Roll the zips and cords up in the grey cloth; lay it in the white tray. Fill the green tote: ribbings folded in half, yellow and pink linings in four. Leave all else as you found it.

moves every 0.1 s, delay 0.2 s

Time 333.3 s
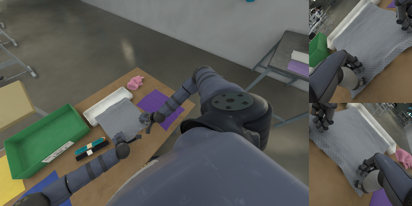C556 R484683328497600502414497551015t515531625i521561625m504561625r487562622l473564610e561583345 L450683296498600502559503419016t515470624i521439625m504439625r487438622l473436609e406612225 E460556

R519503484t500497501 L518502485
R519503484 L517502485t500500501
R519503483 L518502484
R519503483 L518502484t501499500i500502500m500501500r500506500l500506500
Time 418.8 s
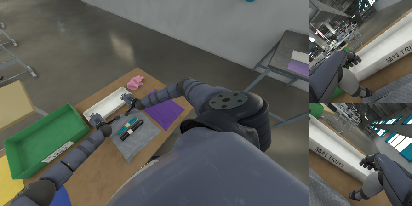C556 R444676369470591527432460562079t515500624i521594625m504594625r487595622l472596606e542597340 L402677332470591527568541439080t515501624i521406626m504406625r487406622l473407608e408609234 E460556

R502507498 L501504499
R501503499
hold
Rt500499500
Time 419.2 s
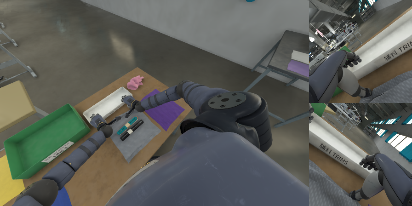C556 R444679368470591527432459562079t515500625i521594625m504594625r487595622l472596606e541599339 L402678332470591527568541439079t515500624i521406626m504406625r487406622l473407608e408609235 E460556

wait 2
R500502501t500498500
Lt500502500
R500503501
L499501501
R499503502t500498499
R498503503 L498501502
R496502505t500498499 L497501503
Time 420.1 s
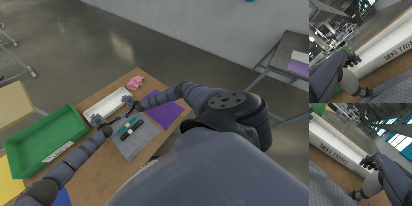C556 R444679368470592527432460562079t515500625i521594625m504594625r487595622l472596606e541599339 L402678332470591527568541439080t515500624i521406626m504406625r487406622l473407608e408609235 E460556

R495502506t500499500 L496501503
R495501507 L496500503
R495500507 L496500504
R495500507t500501501 L496500504
